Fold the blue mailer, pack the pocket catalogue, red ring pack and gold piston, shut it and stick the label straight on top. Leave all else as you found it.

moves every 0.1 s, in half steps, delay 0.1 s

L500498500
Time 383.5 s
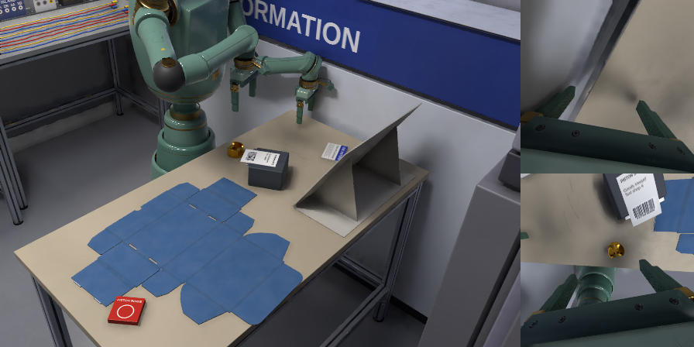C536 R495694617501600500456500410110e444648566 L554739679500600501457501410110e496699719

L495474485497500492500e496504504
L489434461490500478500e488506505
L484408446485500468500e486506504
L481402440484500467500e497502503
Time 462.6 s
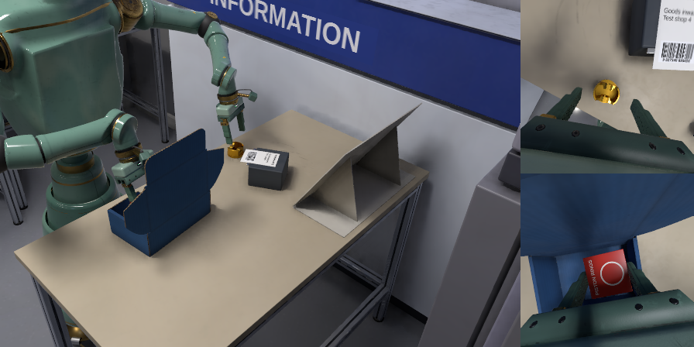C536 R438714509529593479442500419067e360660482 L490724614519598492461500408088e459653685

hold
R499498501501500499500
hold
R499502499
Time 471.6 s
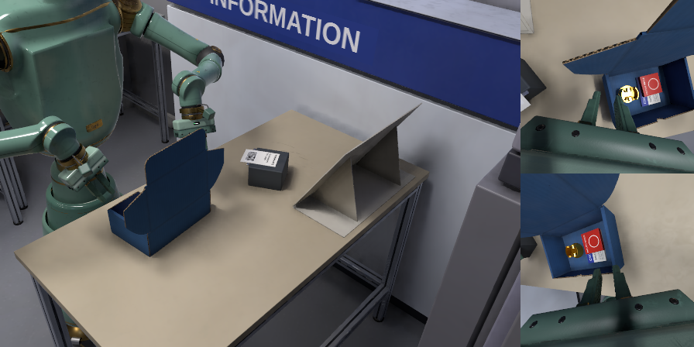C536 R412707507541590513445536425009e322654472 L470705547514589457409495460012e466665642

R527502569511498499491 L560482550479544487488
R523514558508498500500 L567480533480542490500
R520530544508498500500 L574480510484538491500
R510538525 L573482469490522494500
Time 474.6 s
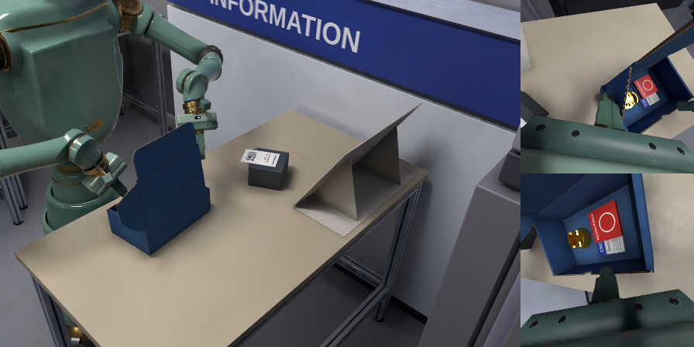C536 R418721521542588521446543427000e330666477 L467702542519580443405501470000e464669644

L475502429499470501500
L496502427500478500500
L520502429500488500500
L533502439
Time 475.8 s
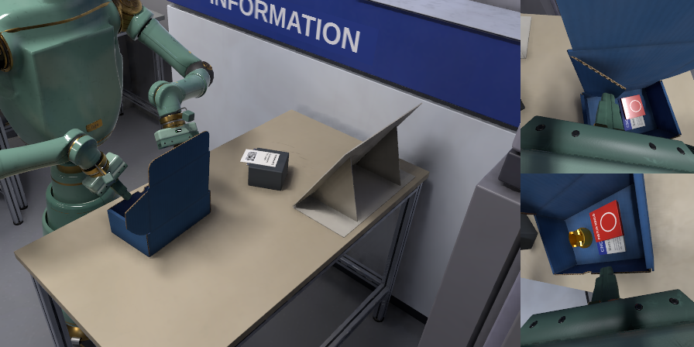C536 R417720521542588521446543427000e330666476 L459702529532579448414500448000e458675625

R488440438487480491500 L437498532502498507500
R494458425479470487500 L442502532502494513500
R500474422476466484500 L452510527503490521500
R502484419476466484500 L461514519502488528500
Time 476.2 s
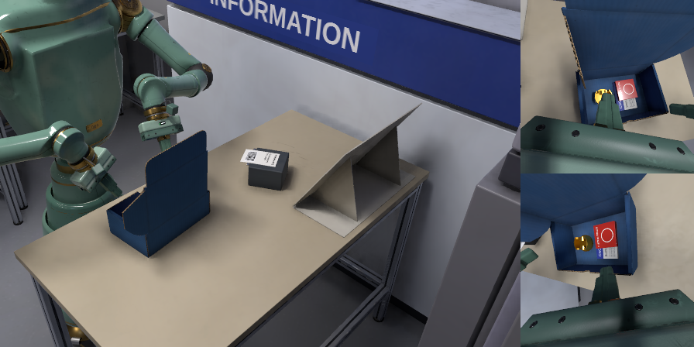C536 R415709509544588518459538417000e323657472 L446702536529581449416496446000e457677628

R502486416476464484500 L468514517502486531500
R500484419475464483500 L474512514502486531500
R501484421475464483500 L478512510503486530500
R501486421475464483500 L481514510502488528500
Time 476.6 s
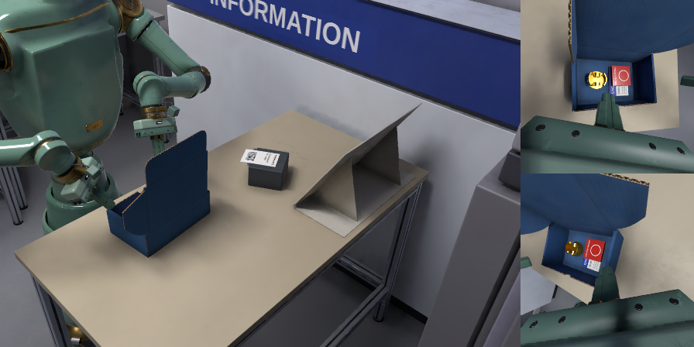C536 R415705489551585515490523403000e314651472 L438705540513587453426477437000e455680630

R502484419475464483500 L481514510500488530500
R515484423476468484500 L479516508500486530500
R538482424481474486500 L481522507500486530500
R562484437487482491500 L485530508503490524500
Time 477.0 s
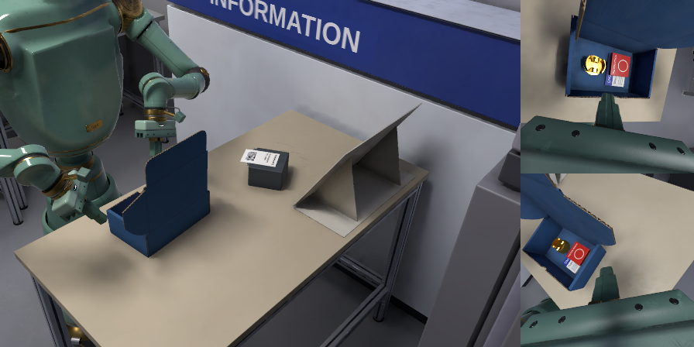C536 R416702473556581514515507401000e313650471 L435708541500589454438464431000e454682632

R578484454493490496500 L493536505501494514500
R568488475 L497530503
R535494491 L499514501
hold
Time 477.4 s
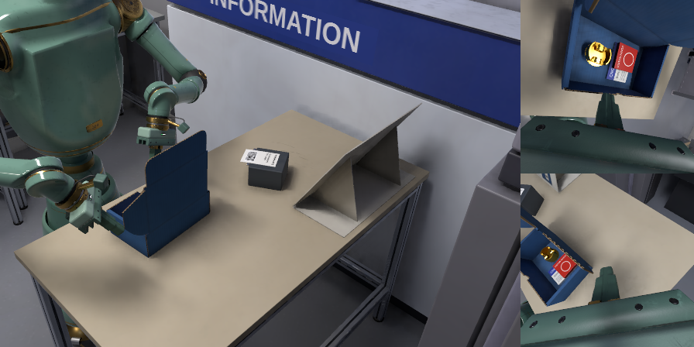C536 R430699462558580515524501403000e327653471 L433715542492589454446458427000e451686635

hold
hold
hold
hold
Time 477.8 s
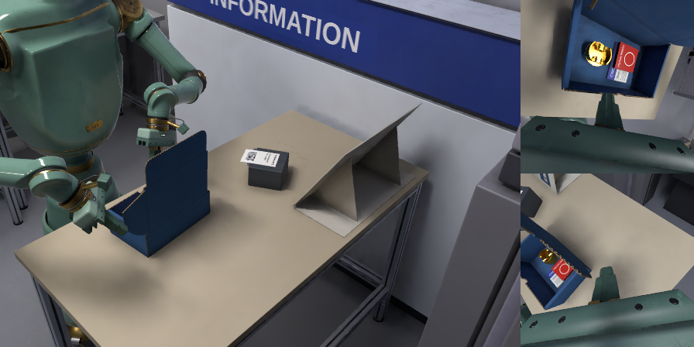C536 R431699462559580514523500403000e328653471 L432715542492589454446458427000e451686635

R500500503 L501498501
hold
hold
R499498501
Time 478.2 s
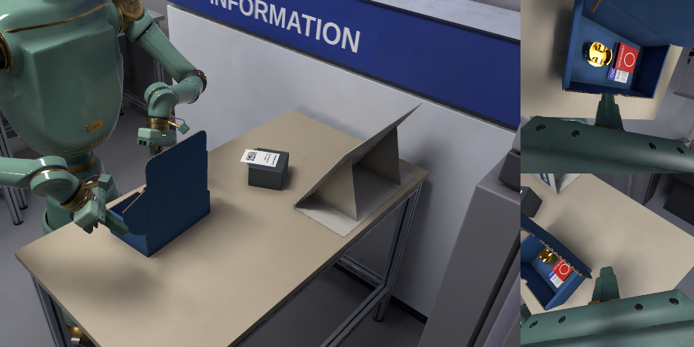C536 R431699462558580514523500403000e328653471 L433715542492589454446458427000e451686636

R499498501
R500500503 L499502501
R511504512 L499514499
R520508523 L497528497
R524510530 L496534496
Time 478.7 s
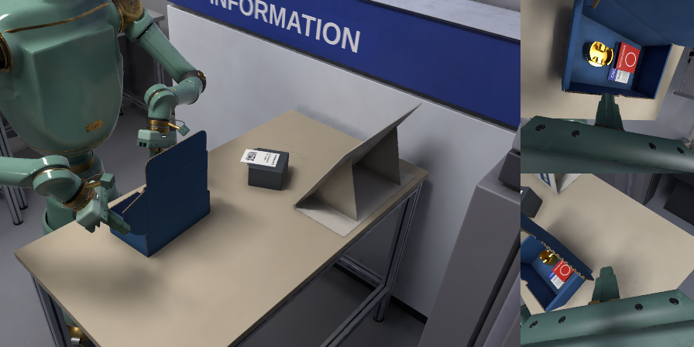C536 R434700465558580514523500403000e330654472 L433718542492589454446458427000e450687636

R517510532 L496532496
R487506539500502500500 L499518499
R455502548500508500500 L497514500
R450502560500516500500
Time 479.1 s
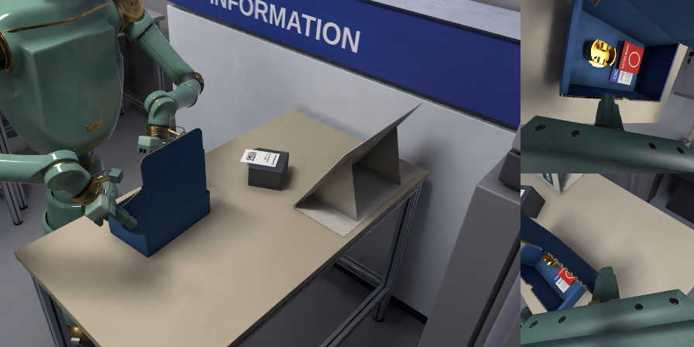C536 R433701472558580513522500402000e330655472 L432721541492588454446457428000e448688636

R464502570500524500500 L497512500
R486502576501534501500
R506502575501538501500
R531504568500540500500
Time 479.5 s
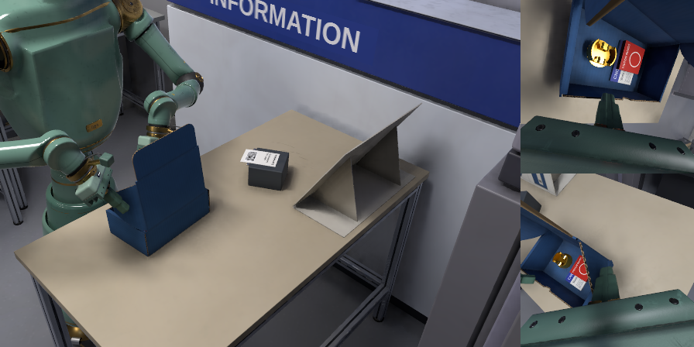C536 R427702489560580498497500400000e324656472 L432722541493588454446458428000e448688636

R552504559500540500500e585532516
R569502543501530499500
R579500520500518500500
R580504494500508500500
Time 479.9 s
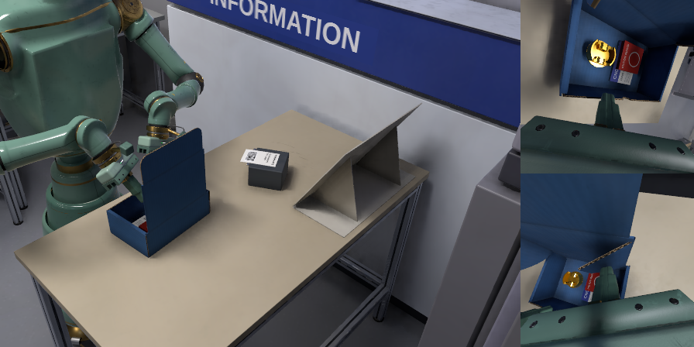C536 R440703497558580485475500403000e342662476 L432722541493588454446457428000e448688636

R575502476
R546500479
R511498494
R463496515
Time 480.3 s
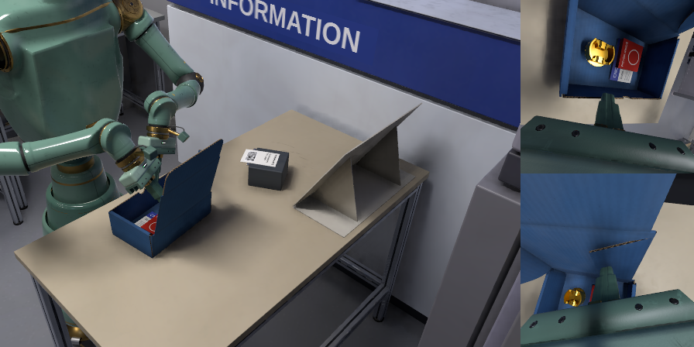C536 R450703494558580485474500403000e350662479 L432722541493588453446457428000e448688636

R423490533
R412464545
R424436553500496500500
R453420547499480501500
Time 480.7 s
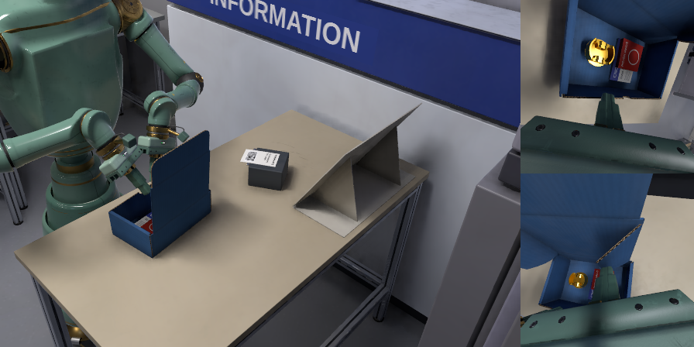C536 R434695503559579485475500403000e340660475 L432722541493588453446457428000e448688636

R481418534497464503500
R504428520496454502500
R519444509496450502500
R527452503496448502500
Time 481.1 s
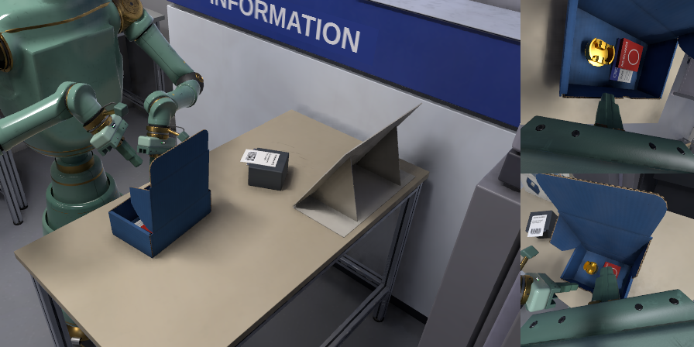C536 R433680508560580501506497400000e339652472 L432722541493588453446457428000e448688636

R528456501496448499500
R528458498496450499500
R527456497496450499500
R525458499496450499500
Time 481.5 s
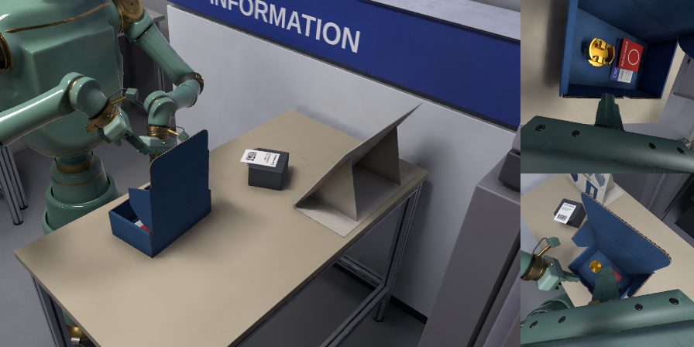C536 R439671508556580521543493410000e344647472 L432722541493588453446457428000e448688636

R527458497494450500510
R529458494494450500506
R533462490496452499520
R550476475496464499500
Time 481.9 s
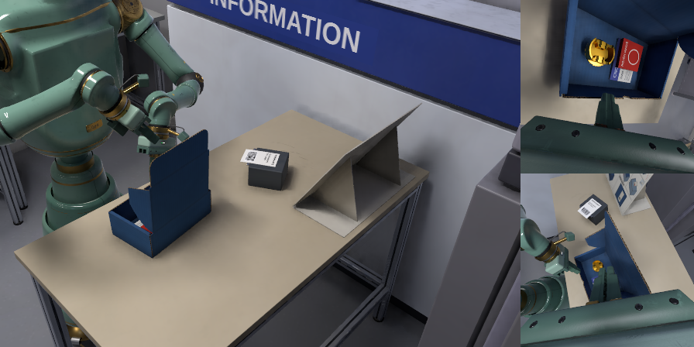C536 R446662507545581537573490432020e354643474 L432722541493588453446457428000e448688636

R562490461497480500500
R542498471499492499500
R514502491499498499500
hold
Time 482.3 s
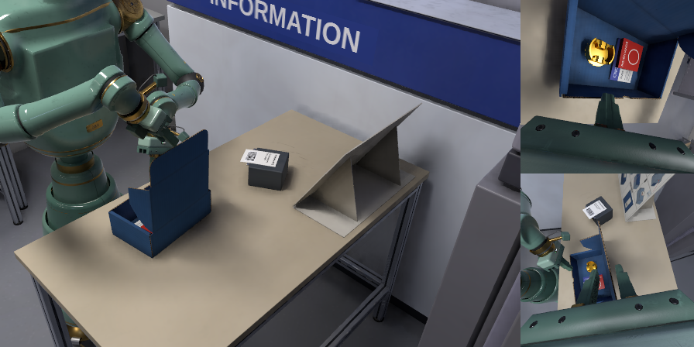C536 R454660502541581541580490441030e363641478 L432722541493588453446457428000e448688636

hold
R501500499
hold
R504518501500500500489
R510552504
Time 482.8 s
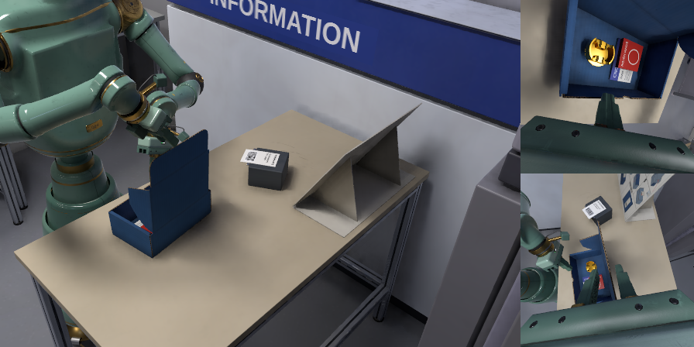C536 R454660502542581541579489440030e363641478 L432722541493588453446457428000e448688636

R512570505500500500491
R504562504
R497542503491500489500
R495522503478498470500
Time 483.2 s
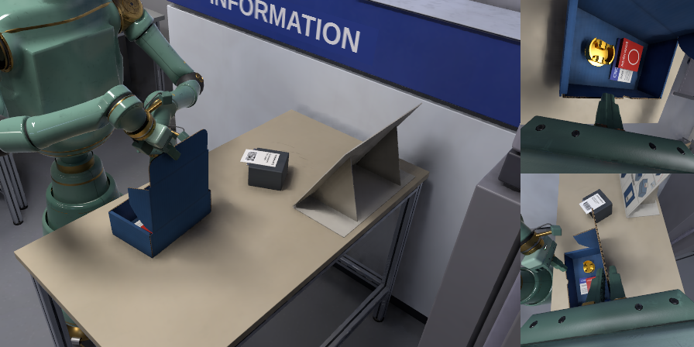C536 R456674503542581540579488440010e362649479 L432722541492588453446457428000e448688636

R490514505468496455497
R490506505465496450506
R492504506463496445503
R492506506463498445500
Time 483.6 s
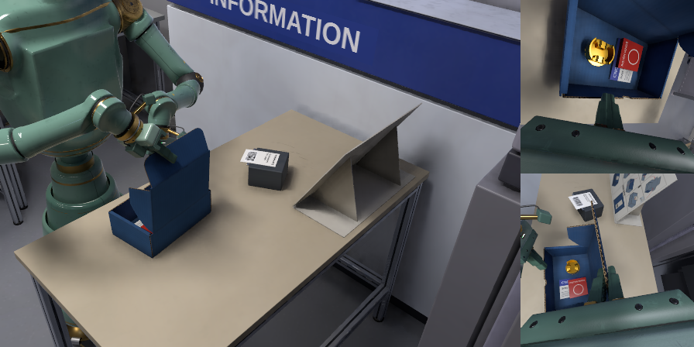C536 R454675504562574526573456448007e352656477 L432722541493588453446457428000e448688636

R492508506464500444500
R493510505464500444500
R492510506463500445500
R495510506464500444500
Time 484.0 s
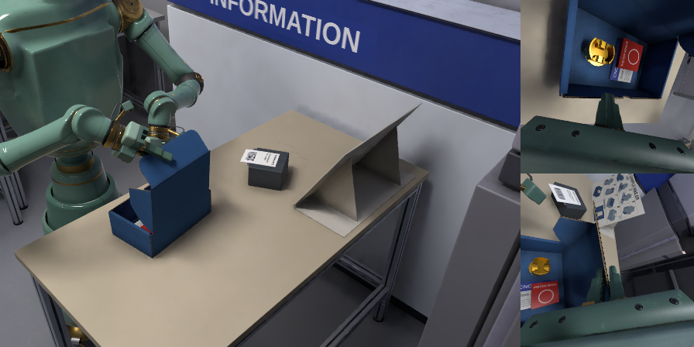C536 R452677505589544508544416469009e334674481 L432722541493588453446457428000e448688636

R496510504464500444500
R496510504463500443500
R497510503468500452500
R497508503480500469500
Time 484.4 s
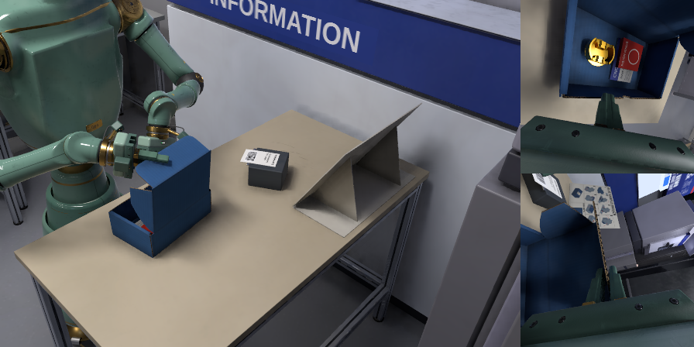C536 R451680506599512501512401492010e326686491 L432722541493588453446457428000e448688636

R497500503495502490504
R493490505512502513500
R489480506525500533510
R486478509532500545500
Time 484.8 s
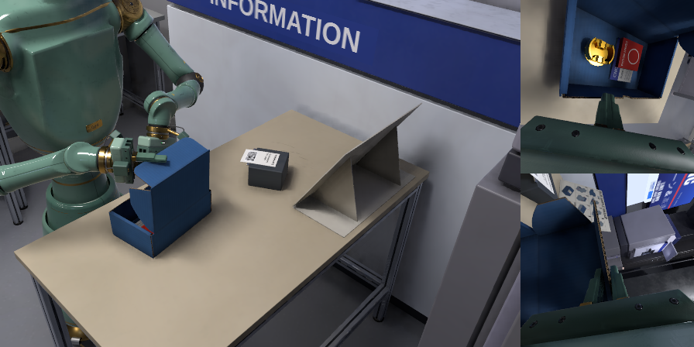C536 R449680507600505500505400496014e324689495 L432722541493588453446457428000e448688636

R482474511534500552511
R481466512534498552500
R486460509534498552508
R495454503534498555500
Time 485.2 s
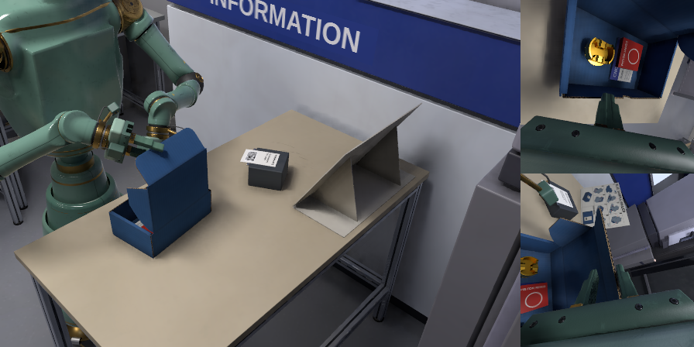C536 R446674509592538505538412472032e330674482 L432722541493588453446457428000e448688636

R512448492534500555503e579414471
R531442480536500553500e593414486
R545446473532498548500
R552458469528498541500
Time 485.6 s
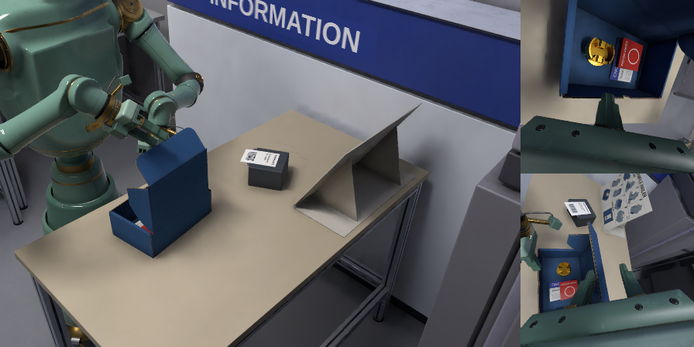C536 R448663508571567520567443452043e347656475 L432722541493588453446457428000e448688636

R542486473519500527500
R526522483508500512500
R505548497
R486558509
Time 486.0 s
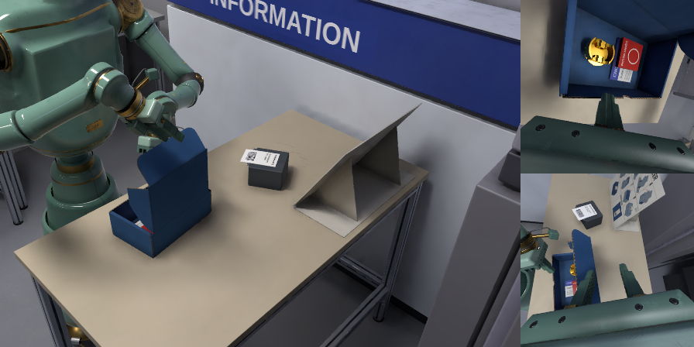C536 R457660503556577531577466446043e360647477 L432722541492588453446457428000e448688636

R470552519501502501500
R462540525503500505500
R462538525505500507503
R469544523505500507500
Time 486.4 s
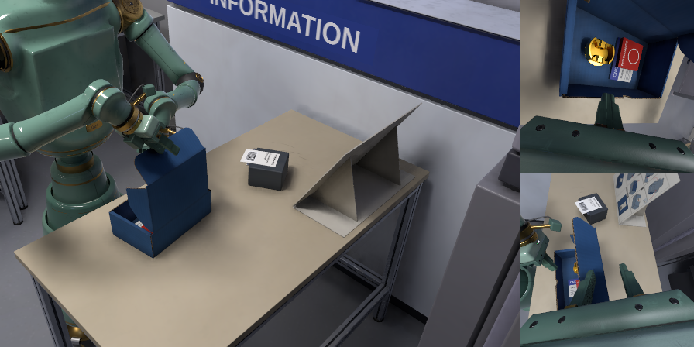C536 R452671506554578532577468445043e355653477 L432722541493588453446457428000e448688636

R473548519503500505500
R478552515503500505500
R482556514
R485558511
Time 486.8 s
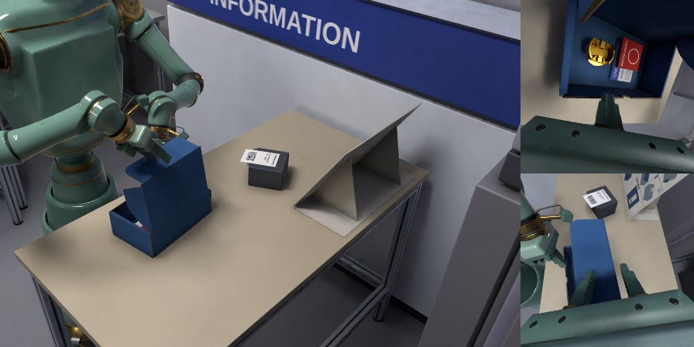C536 R445682511551579534579473444046e348659477 L432722541493588453446457428000e448688636

R489548509501498501500
R496526504
hold
hold
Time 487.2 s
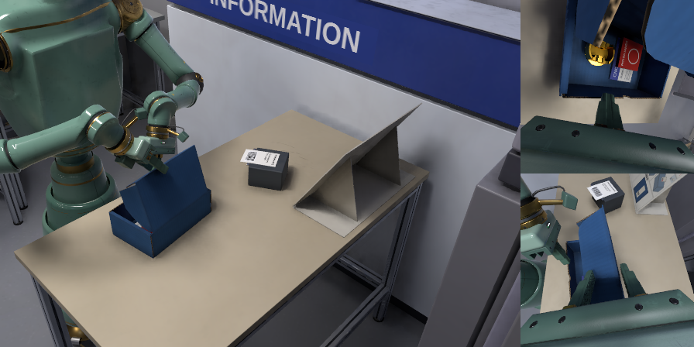C536 R443689512550579536579475445046e346663478 L432722541493588453446457428000e448688636

hold
L500496506
R501504499 L502482513
R492516506 L509472535
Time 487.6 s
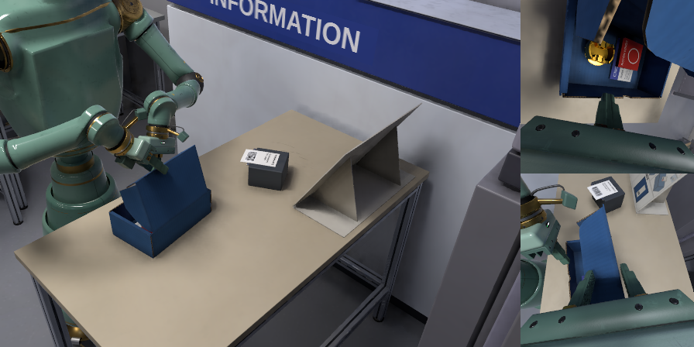C536 R443690512550579536579475445046e346663478 L432721542492588454446458428000e449688637

R480530514499500501503 L512470559
R473538519500498503500 L511472569
R473544519 L515474567
R473558519495500493500 L528478552
